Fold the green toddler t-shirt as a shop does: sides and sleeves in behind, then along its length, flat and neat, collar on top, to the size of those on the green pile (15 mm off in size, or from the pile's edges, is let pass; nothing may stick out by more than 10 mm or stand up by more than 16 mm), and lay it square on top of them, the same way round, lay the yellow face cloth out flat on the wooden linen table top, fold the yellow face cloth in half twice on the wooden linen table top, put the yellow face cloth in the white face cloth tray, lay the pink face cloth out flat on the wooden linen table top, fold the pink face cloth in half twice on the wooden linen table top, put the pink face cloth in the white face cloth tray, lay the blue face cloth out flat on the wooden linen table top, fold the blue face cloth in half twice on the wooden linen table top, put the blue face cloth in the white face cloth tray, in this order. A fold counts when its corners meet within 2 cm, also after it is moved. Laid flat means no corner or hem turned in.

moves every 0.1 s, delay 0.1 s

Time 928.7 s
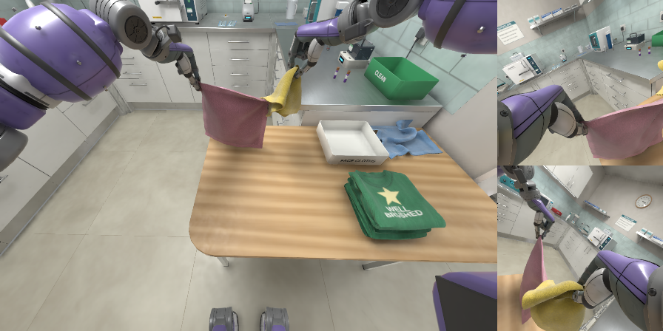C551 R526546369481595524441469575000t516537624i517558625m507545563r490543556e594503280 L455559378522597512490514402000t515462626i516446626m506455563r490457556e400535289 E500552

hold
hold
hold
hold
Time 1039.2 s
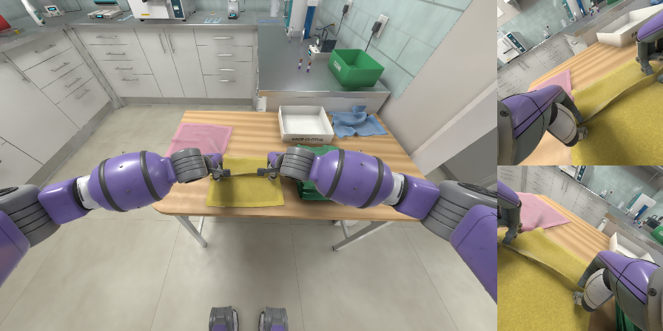C551 R514622337491600500497500600000t516535622i516558623m507544568r490541560e586566278 L468622336509600500498500400002t516465622i516440623m506456568r490459561e397564275 E500552

R500504501t499493502i499507502m500500502r500500506 L500503501t499505502m500500506
R500504501499500499500t499493502i499506502m500500502 Lt499505502m500500502
R500504501t499496501i499502501m500500505 L500504502t500502501i500498501m500500504
R500504501t500502500i500498500m500500504r500500499 Lt500498500i500501500
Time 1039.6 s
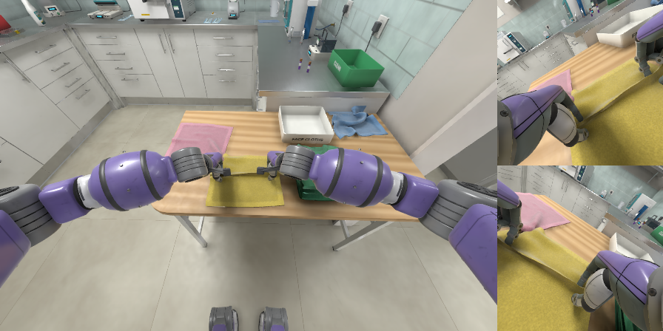C551 R514621338491600500497500600006t515532623i516563625m507543571r490540566e586566278 L469621336509600500498500400007t515468624i516437625m506457572r490459566e398564275 E500552

R501504501t500508498i501493498m499500500r500500497 L499503502t501491498i501508498m500500499r500500498
R501504501t501515496i502487496m500500497 Lt502483495i502514495m500500497r500500497
R501503501t502517494i503484494r500500497 L500503502t501482494i502515495
R500502501m500500497r500500497 Li502512496m500500497r500500497
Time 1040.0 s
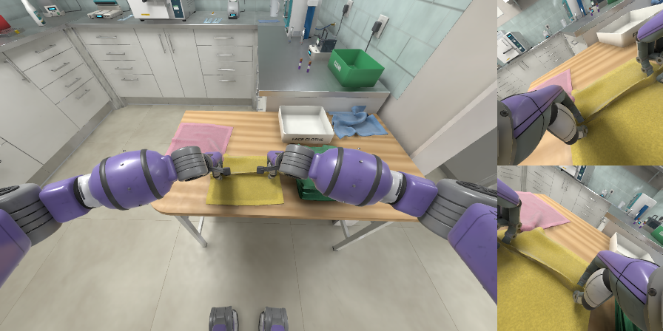C551 R514622338491600500497500600000t516538622i516557623m506543571r490540563e586566278 L468621337509600500498500400000t516462622i516442623m507457571r490459564e398564275 E500552

R500503501t501513495m500500497 L500502501t501488496m500500497r500500497
R500503502m500500497r500500497 L500502502t501487496i502512496m500500497
Ri502487495m500500497 Lt501486495i502513495m500500497r500500497
R500503502m500500497r500501497 L500503502m500500497
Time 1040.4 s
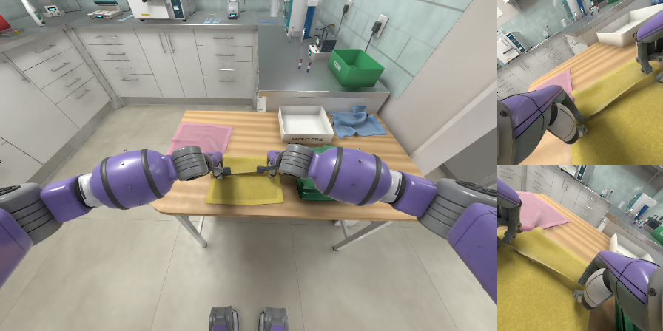C551 R514622339492600500497500600000t516539622i517557623m507543568r490541560e586566279 L469621337509600500498500400000t516462623i516443624m507457568r490459560e398564276 E500552

R500503502t501513496m500500497r500501497 L500503502t501486495i502514495m500500497r500499497
Rm500500497 L500503503m500500497
R500504502m500501498r500501498 Lm500499498r500499498
Ri501486495 Lt501485495r500499499
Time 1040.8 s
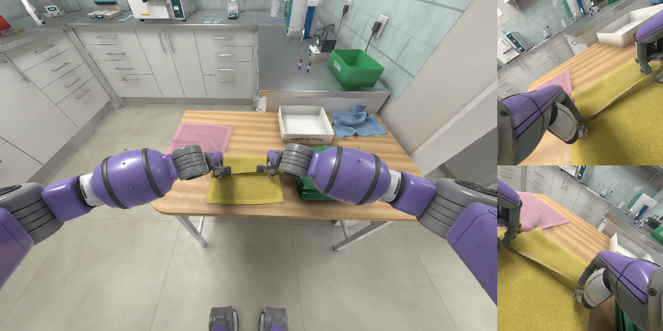C551 R514622339491600500497500600000t517539622i518557624m507544564r490542557e585566279 L469621338509600500498500400000t516462623i516443624m507456564r490458557e398564276 E500552

Rt500514495m500501499r500502499 L499502501t501484494m500499499r500499499
R501503500t501514495
Ri502485494 L499503502i502514494
hold
R501504500
